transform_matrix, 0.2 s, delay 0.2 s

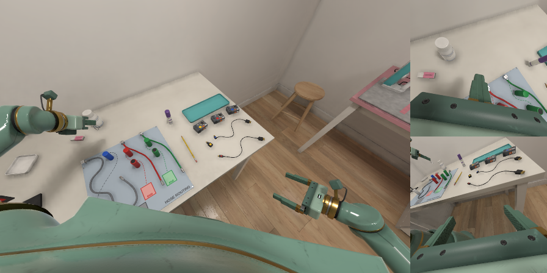R 323 -259 58, 45 78 -44, 81 -56 -18, 110. L 415 547 156, 61 5 -79, 8 -100 0, 0. Base. Camera 136 13 601, 55 10 -83, 18 -98 0
right matrix: 0.385 0.808 0.447 0.323 0.276 -0.563 0.779 -0.259 0.881 -0.177 -0.440 0.058; gripper: 0.110
left matrix: 0.785 0.080 0.615 0.415 0.062 -0.997 0.050 0.547 0.617 -0.002 -0.787 0.156; gripper: 0.000
base: 0.000 0.000 0.000

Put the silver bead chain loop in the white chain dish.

right matrix: 0.385 0.808 0.447 0.323 0.277 -0.562 0.779 -0.260 0.881 -0.176 -0.440 0.058
left matrix: 0.784 0.080 0.616 0.415 0.062 -0.997 0.050 0.547 0.618 -0.001 -0.786 0.156
base: 0.002 0.003 -0.024
